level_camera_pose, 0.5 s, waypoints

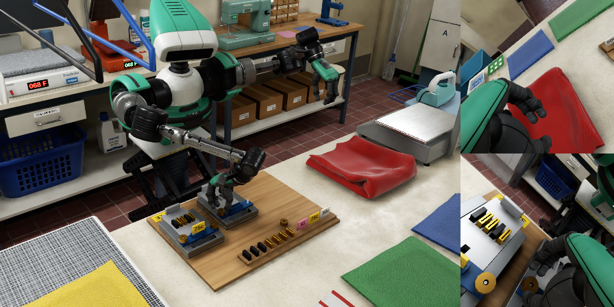R -15 798 1084, -1 100 0, -71 -1 70, 27, tips 15 26 124, 23 68 125, 6 67 125, -10 40 66, -21 39 59. L 334 606 1465, 1 100 -1, -67 1 74, 24, tips 15 -28 124, 24 -66 125, 7 -66 125, -10 -40 66, -22 -39 60. Base. Camera 870, 1 49 87, 100 -2 0
R496699521499600500429499570027t500500500i500500500m500500500r500500500l500500500 L583652616501600499433501574024t500500500i500500500m500500500r500500500l500500500 B500500500

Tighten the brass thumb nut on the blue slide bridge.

R497702521499600500429499571020i500493500m500495499 Li500499500
